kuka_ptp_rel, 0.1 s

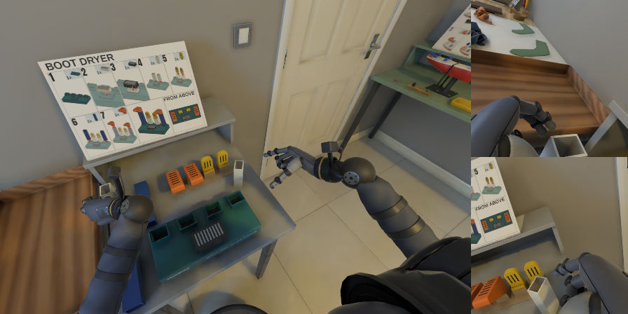R joints -18 42 16 129 65 -50 50, 449 -248 190, 23 79 -57, 96 -28 0, 71, tips 15 -12 123, 15 105 123, 6 43 74, -10 40 66, -21 39 59. L joints 14 9 -27 102 -46 -92 136, 578 250 105, 81 12 -57, 15 -99 0, 52, tips 15 -14 125, 24 -80 125, 6 -81 125, -10 -40 66, -22 -39 60. Torso joints 728. Base. Camera 126 -26 640, 65 -23 -73, -33 -94 0

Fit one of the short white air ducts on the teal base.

R: PTP_REL {A1 -0.07, A2 -0.07, A3 -0.07, A4 -0.08, A5 -0.02, A6 0.11, A7 -0.15}
L: PTP_REL {A1 0.15, A2 0.33, A3 -0.44, A4 -1.41, A5 0.32, A6 0.71, A7 1.34}
L: GRIP(52.0)
SET_torso({t1 1.0})
